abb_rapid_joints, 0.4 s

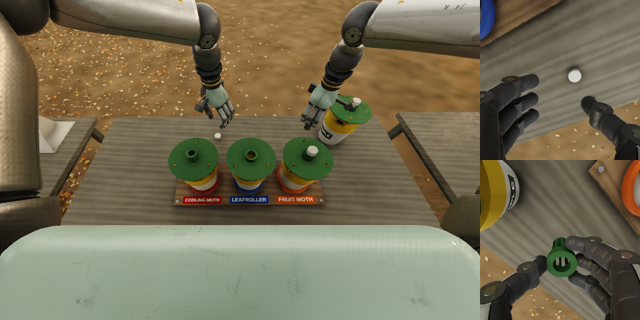R joints 115 40 -123 92 -73 18 0, 574 -284 160, 0 0 -100, -76 65 0, 28, tips 0 -22 144, 23 15 145, 0 24 147, -23 16 145. L joints 117 14 -124 89 -63 27 43, 572 85 165, -2 -1 -100, 50 86 -1, 48, tips 0 33 145, 23 -32 146, 0 -32 147, -23 -31 147. Torso joints 697. Base. Head 0 60. Camera 123 -2 626, 50 0 -87, 0 -100 0
T_ROB_R: MoveAbsJ [115.1,39.7,-122.6,92.4,-73.1,18.0,0.3], vmax, fine, tool0;
T_ROB_R: g_MoveTo 28.0;
T_ROB_R: Set_thumb [0.0,-21.7,144.2];
T_ROB_R: Set_index [23.0,15.3,144.8];
T_ROB_R: Set_middle [0.0,24.0,147.2];
T_ROB_R: Set_ring [-23.0,15.8,144.7];
T_ROB_L: MoveAbsJ [116.7,13.9,-124.3,88.9,-62.9,27.2,43.4], vmax, fine, tool0;
T_ROB_L: g_MoveTo 48.0;
T_ROB_L: Set_thumb [0.0,33.4,144.8];
T_ROB_L: Set_index [23.0,-31.5,146.2];
T_ROB_L: Set_middle [0.0,-32.3,146.8];
T_ROB_L: Set_ring [-23.0,-31.4,146.8];
Set_torso [697.0];
Set_base [0.0,0.0,0.0];
Set_head [-0.1,60.1];

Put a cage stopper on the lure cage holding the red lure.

T_ROB_R: MoveAbsJ [127.5,36.4,-124.0,101.9,-74.5,26.7,10.4], vmax, fine, tool0;
T_ROB_R: g_MoveTo 13.3;
T_ROB_R: Set_thumb [0.0,-14.8,142.4];
T_ROB_R: Set_index [23.0,15.4,144.8];
T_ROB_R: Set_middle [0.0,12.7,144.0];
T_ROB_R: Set_ring [-23.0,15.4,144.6];
T_ROB_L: MoveAbsJ [108.0,13.5,-126.2,80.6,-60.6,22.1,37.2], vmax, fine, tool0;
T_ROB_L: g_MoveTo 48.5;
T_ROB_L: Set_thumb [0.0,33.7,144.8];
T_ROB_L: Set_index [23.0,-31.1,146.3];
T_ROB_L: Set_middle [0.0,-33.0,147.0];
T_ROB_L: Set_ring [-23.0,-31.0,146.2];
Set_base [0.1,0.0,0.0];
